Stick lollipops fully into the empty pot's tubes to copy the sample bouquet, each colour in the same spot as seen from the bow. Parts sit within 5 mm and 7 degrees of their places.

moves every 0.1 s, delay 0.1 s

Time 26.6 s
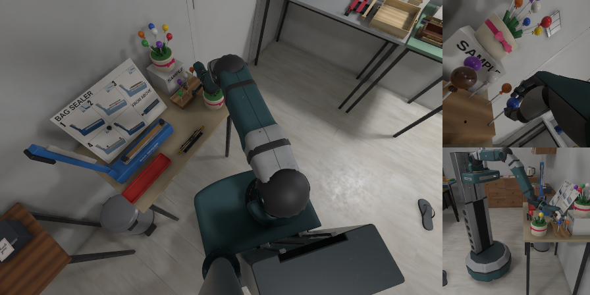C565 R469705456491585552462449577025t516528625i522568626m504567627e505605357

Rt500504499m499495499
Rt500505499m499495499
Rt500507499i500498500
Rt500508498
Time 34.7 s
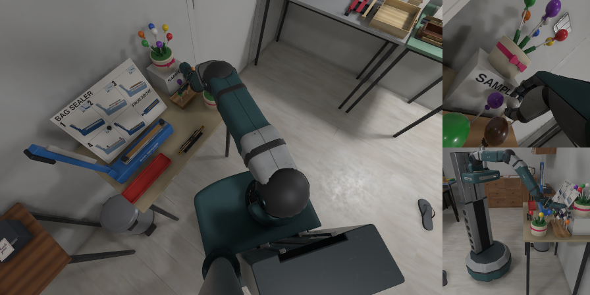C565 R450705453480588544464452580024t516529625i522569626m504567627e498608354

Ri500497500
Rm499496499
Rt499506499
hold
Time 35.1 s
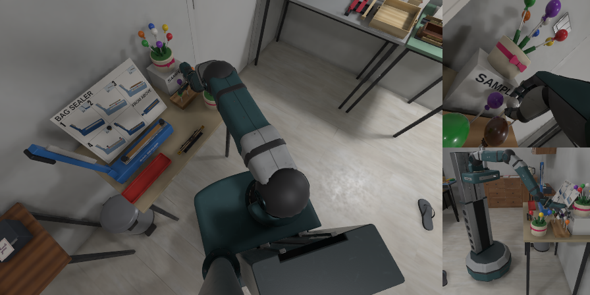C565 R450705453480588544464452580023t516529625i522569627m503566627e498608354

hold
R500493500
R500485500
R501477500
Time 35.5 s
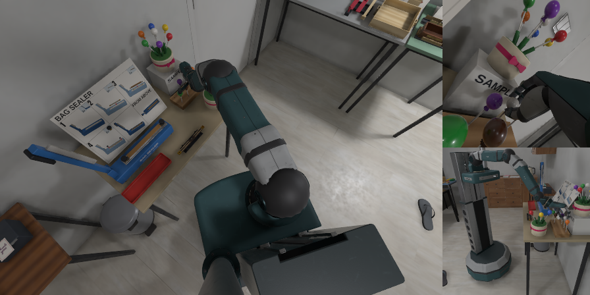C565 R450704453480588544464452580023t516529625i522569627m503566627e498607354

R504473497
R512470491500501500500
R521468485500502500500
R530467480500503501500
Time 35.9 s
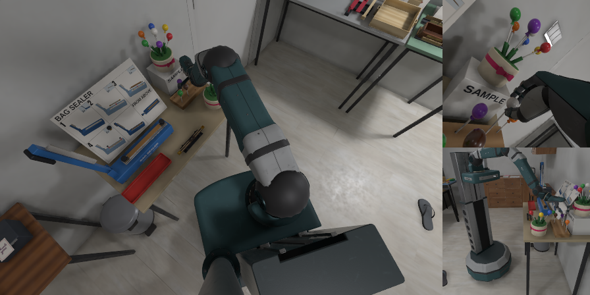C565 R454691450481588544465452580023t515529625i522568627m503565627e500591353

R535467477500504501500
R539470475499505501500
R541472475499505501500
R542476475499506500500
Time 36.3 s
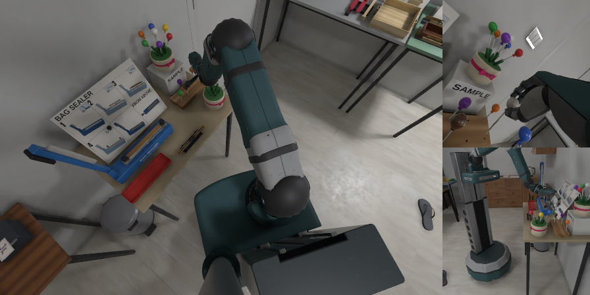C565 R470678440482587546472451583023t515529625i522568627m503565627e507572348

R543479476500506500500
R539485478500505500500
R532490483500505500500
R522497490
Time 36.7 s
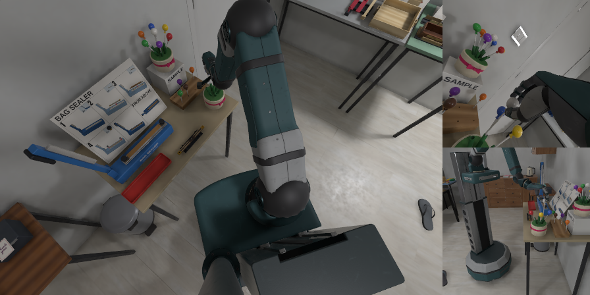C565 R484671432485587547477451584023t515529625i522568627m503565627e513563344

R512501495499502500500
R505503498
R502502499
R501502500
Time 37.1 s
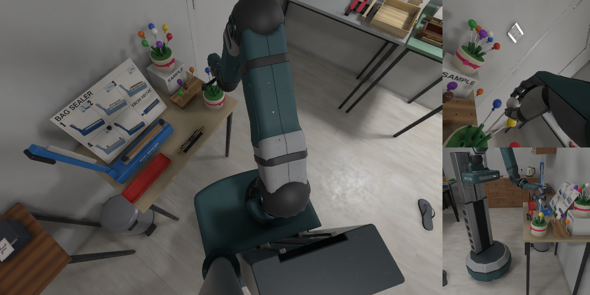C565 R488671429486587547480451585023t515529625i522568627m503565627e515561343

hold
hold
hold
R501502500501501503500
R502504500502502505500
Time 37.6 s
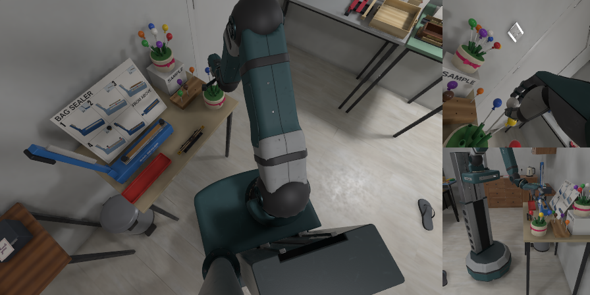C565 R489672429486587547480451585023t515529625i522568627m503565627e515561344

R502506500
R501507500
R500509500
R500511500
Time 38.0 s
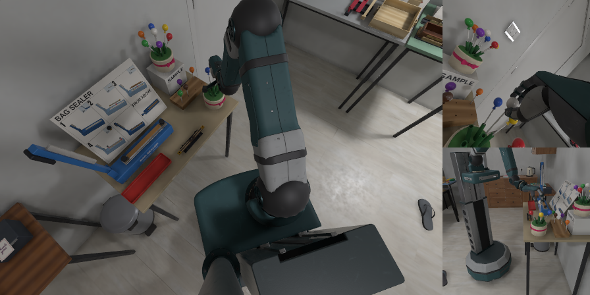C565 R489674429483586548483449585023t515529625i522568627m503565627e515563345

R500513500
R500515500
R500515500
R500513500
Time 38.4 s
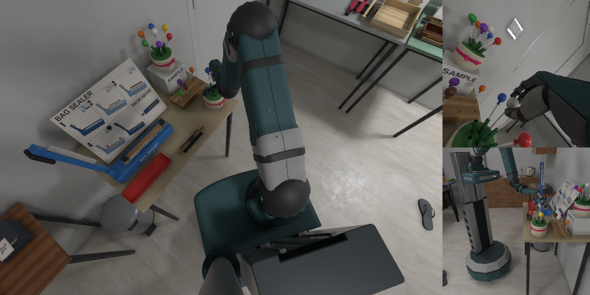C565 R489680430483586548483449585023t515529625i522568627m503565627e514569348

R500508500
R500505500
hold
hold
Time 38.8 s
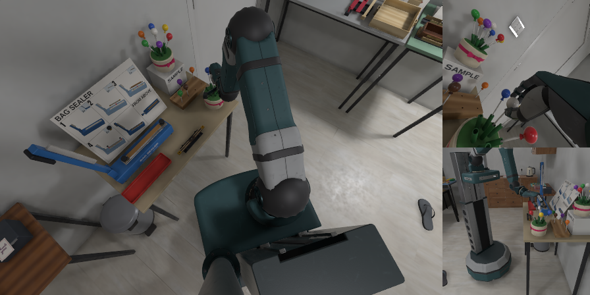C565 R489683430483586548483449585023t515529625i522569627m503566627e514571350

Rt499501499m500497499
Rt499500500i500499500m500499500
Rt500499500i500501500m500501500
R501500500t500497500i500504500m500504500
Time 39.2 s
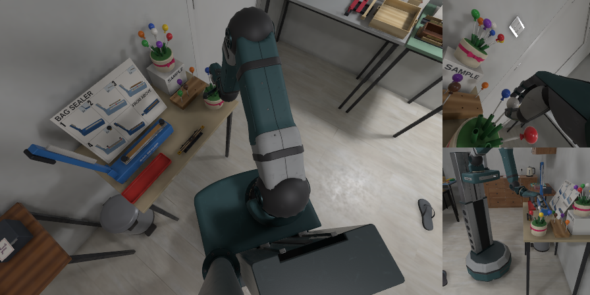C565 R489683429483586548483449585025t515528625i522569627m503566627e514571349

R502494497t501496500i500506500m500506500
R501488495t500492500i500506499m501508499
R495486495499499501500t500495500i499502499m501504499
R486491497498499502500i499499499m501501499
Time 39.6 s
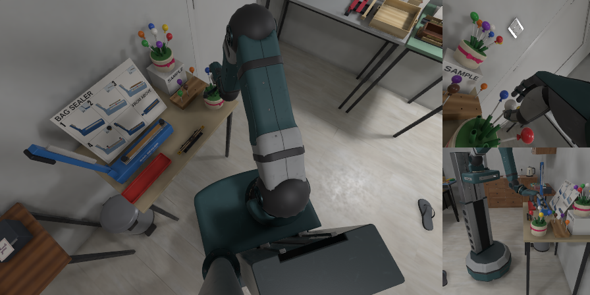C565 R488680428483586548483450585037t515522625i522575626m503573626e514567348

R472499502495498504500
R459506508492497506500i500498499
R451512512489498508500
R449515516487500509500
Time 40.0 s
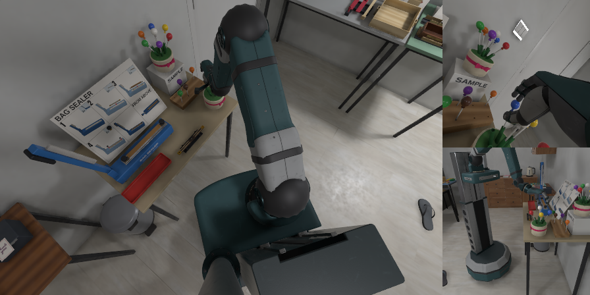C565 R473682430475589538484458589036t515521625i521572625m504573626e508570347

R450518519486502510500
R453519521486503509500
R459519521489502507500
R467517519492502504500
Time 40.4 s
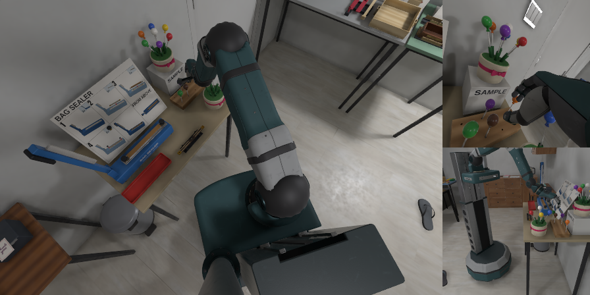C565 R453690438465591521491474596036t515521625i521572625m504573626e500581349

R479513513495501503500
R488509508
R494505504
R498503502500500500500
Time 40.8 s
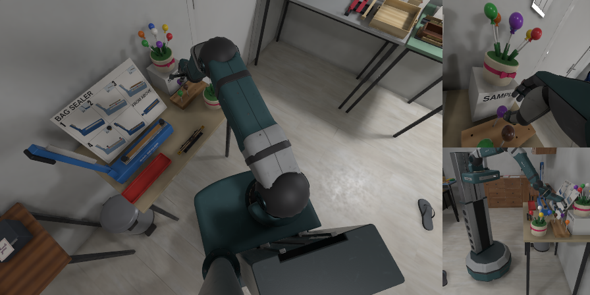C565 R447694442463591517492478597036t515521625i521572625m504573626e498589351

R500501501
hold
hold
R499505500
R497510500
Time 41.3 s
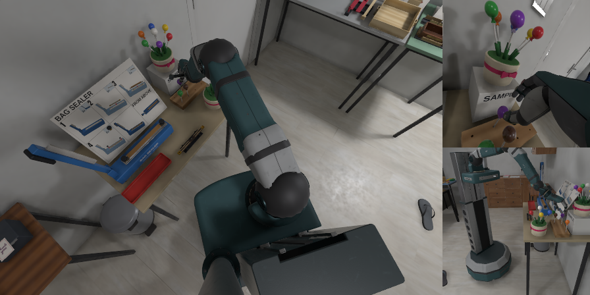C565 R447694442463591517492478597036t515521625i521572625m504573626e498590351

R496515501
R495517502500499500500
R495518501
R495515502
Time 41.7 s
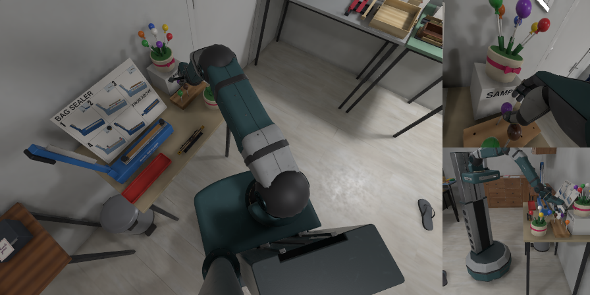C565 R445701442463591517492479597036t515521625i521572625m504573626e496597352

R497510502
R498507500
R499503500
hold
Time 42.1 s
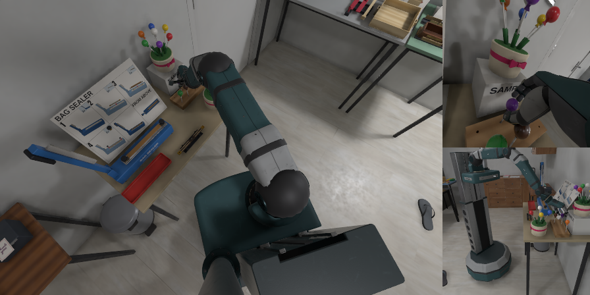C565 R444705443462591516491479597036t515521625i521572625m504573626e496600352

hold
hold
Rt501509500i501497501m500497501
hold
Rm500497501
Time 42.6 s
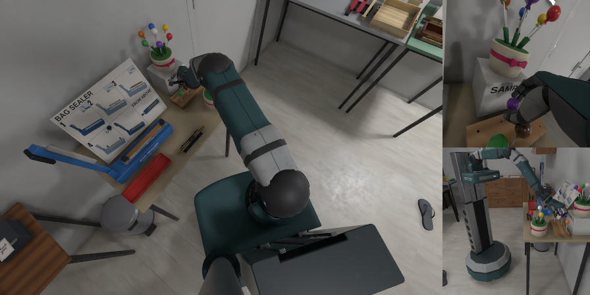C565 R443705443462591517491479597031t516525625i522571626m504571626e496600352

Ri500497500m500496500
Rt500502499m500495499
Rt499500499i499497500m500495499
Rt499499499i499497500m500495499
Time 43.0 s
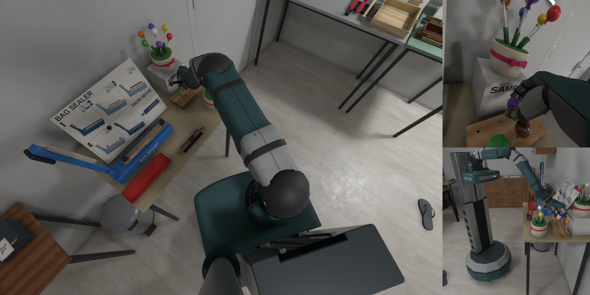C565 R443705443462591517491479597025t516528625i522568626m504567626e496600352

Rt499501499i499497500
Rt500505499i500497500
Rt500509499i500497500
Rt501510498
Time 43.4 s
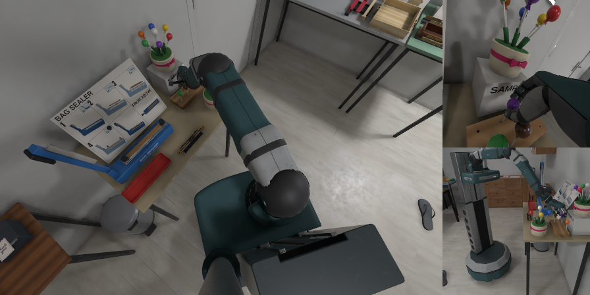C565 R443705443462591517491479597024t515527624i521566626m504565626e496600352

hold
R500499500t500502499
R500493500t499503500
R501485500t499505500
